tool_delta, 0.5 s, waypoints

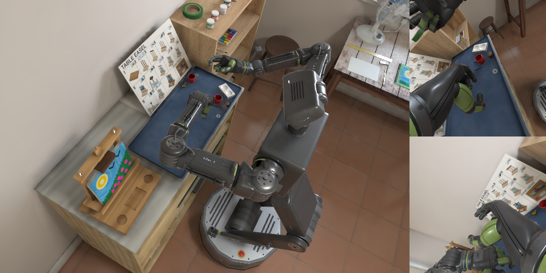R 147 986 1006, -68 -23 -69, -72 6 69, 51, tips 15 14 124, 23 79 125, 6 79 125, -10 40 66, -21 39 60. L 121 1173 886, 1 100 -4, -29 -3 -96, 18, tips 17 -24 107, 17 -70 108, 6 -43 74, -10 -40 66, -21 -39 60. Base. Camera 1276, 8 84 54, 100 -10 0

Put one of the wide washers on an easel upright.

R500500500500500500500t500500500i500500500r500500500l500500500 L547427569502498524499t500500500i500500500m500500500r500500500l501500499 B500500500
